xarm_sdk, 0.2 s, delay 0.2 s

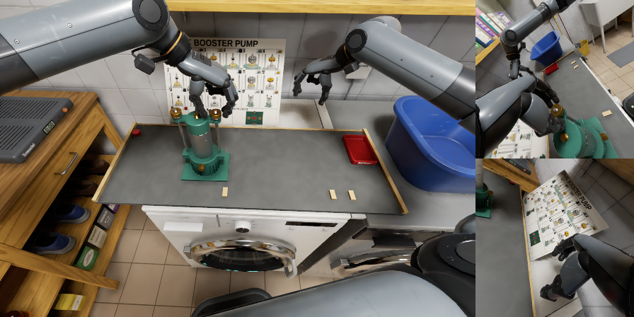R 623 -354 166, 0 -1 -100, 81 58 -1, 67, tips 16 5 124, 27 88 125, 6 89 125, -13 41 67. L 516 -42 238, -1 1 -100, 7 100 1, 33, tips 17 -22 123, 26 -72 124, 6 -71 125, -13 -40 66. Base. Head -12 52. Camera 124 -15 547, 61 -13 -78, -21 -98 0
right.set_servo_cartesian([623.2, -354.2, 165.8, -179.6, 0.2, 125.5])
right.set_gripper_position(597)
right.move_thumb(16.5, 4.6, 123.5)
right.move_index(27.4, 88.5, 125.2)
right.move_middle(5.6, 88.5, 124.7)
right.move_ring(-13.1, 40.5, 66.8)
left.set_servo_cartesian([516.5, -42.1, 238.3, 179.6, -0.8, 176.0])
left.set_gripper_position(295)
left.move_thumb(17.3, -21.7, 123.4)
left.move_index(25.8, -71.9, 124.3)
left.move_middle(5.6, -71.3, 124.6)
left.move_ring(-13.1, -39.8, 66.2)
base.move(0.0, 0.0, 0.0)
head.move(-12.0, 51.6)

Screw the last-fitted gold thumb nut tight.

right.set_servo_cartesian([623.4, -355.3, 165.3, -179.6, 0.2, 125.4])
right.set_gripper_position(603)
right.move_thumb(16.6, 4.0, 123.5)
right.move_index(27.7, 88.9, 125.2)
right.move_middle(5.6, 88.7, 124.7)
right.move_ring(-13.2, 40.3, 66.4)
left.set_servo_cartesian([515.4, -44.2, 239.1, 180.2, -0.5, 189.4])
left.set_gripper_position(296)
left.move_thumb(17.7, -21.2, 123.4)
left.move_index(25.5, -71.8, 124.3)
left.move_middle(5.6, -71.2, 124.7)
left.move_ring(-13.2, -39.7, 66.3)
head.move(-12.1, 51.5)
